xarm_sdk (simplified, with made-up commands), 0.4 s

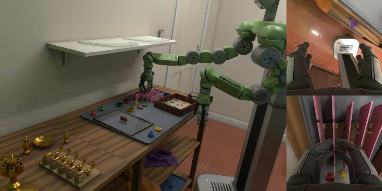R 696 -254 49, 0 -1 -100, -87 49 -1, 0, tips 18 -7 146, 18 7 147, -18 7 146, -18 -7 146. L 363 218 86, 0 0 -100, 0 -100 0, 126, tips 18 74 147, 18 -74 147, -18 -74 147, -18 74 147. Base. Camera 673 1606 657, 2 -94 -33, -99 -6 11
right.set_servo_cartesian([696.0, -253.9, 48.6, -179.5, -0.3, -119.1])
right.set_gripper_position(0)
right.move_thumb(18.4, -6.7, 146.4)
right.move_index(18.4, 6.7, 146.6)
right.move_middle(-18.4, 6.7, 146.0)
right.move_ring(-18.4, -7.0, 146.0)
left.set_servo_cartesian([363.4, 217.6, 85.6, -179.9, 0.1, 0.0])
left.set_gripper_position(850)
left.move_thumb(18.4, 74.0, 146.6)
left.move_index(18.4, -74.1, 146.5)
left.move_middle(-18.4, -74.1, 146.5)
left.move_ring(-18.4, 74.1, 146.5)
base.move(0.0, 0.0, 0.0)

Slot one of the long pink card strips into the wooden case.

right.set_servo_cartesian([693.6, -252.2, 65.2, -174.2, -0.2, -119.1])
right.move_thumb(18.4, 6.4, 140.0)
right.move_index(18.4, -13.2, 136.3)
right.move_middle(-18.4, -11.0, 136.7)
right.move_ring(-18.4, 11.1, 136.6)
left.set_servo_cartesian([363.1, 217.7, 85.7, -180.0, 0.1, 0.0])
base.move(0.1, -0.1, 0.0)
